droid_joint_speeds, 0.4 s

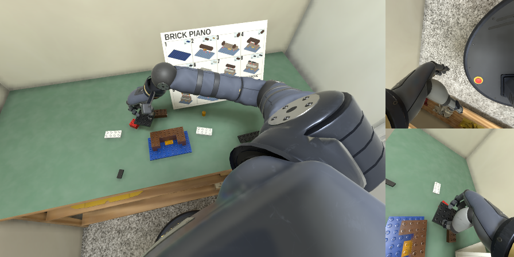R joints 30 47 -40 113 47 -66 14, 510 -185 900, 0 0 -100, 85 53 0, 21, tips 15 22 124, 15 72 125, 7 45 63, -10 43 56, -22 42 51. L joints -25 6 1 60 0 -50 29, 32 271 460, -72 -21 -66, -53 -44 72, 96, tips 15 12 123, 21 -106 124, 4 -106 125, -13 -107 122, -28 -104 102. Torso joints 739. Base. Head -43 58. Camera 100 -47 1436, 39 -36 -85, -69 -73 0

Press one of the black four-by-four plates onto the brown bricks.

[-0.14, 0.30, -0.03, 0.27, 0.48, 0.19, -0.61, 0.93, 0.000, 0.000, 0.000, 0.000, 0.000, 0.000, 0.000, 0.000, 0.000, 0.000, 0.000, 0.000, 0.000, 0.000, 0.000, 0.00, 0.00, 0.00, 0.00, 0.00, 0.00, 0.00, 0.00, 0.000, 0.000, 0.000, 0.000, 0.000, 0.000, 0.000, 0.000, 0.000, 0.000, 0.000, 0.000, 0.000, 0.000, 0.000, 0.000, 0.000, 0.000, 0.000, 0.00, 0.00]
